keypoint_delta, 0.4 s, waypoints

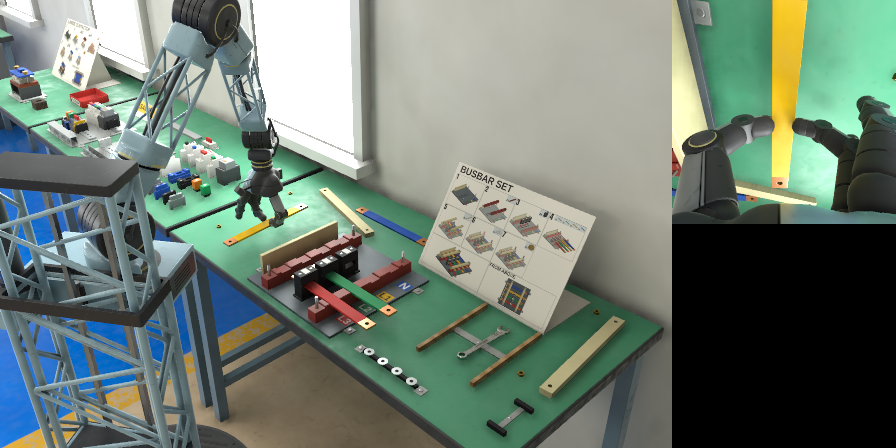R -239 1003 1793, 0 100 0, -69 0 72, 21, tips 0 -24 159, 30 102 173, 0 20 161, -30 102 173. Base. Camera 1066, -2 49 87, 100 4 0

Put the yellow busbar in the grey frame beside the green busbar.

R532445448487501506515501491t500516490i500495502m500475485r500496502 B500500500
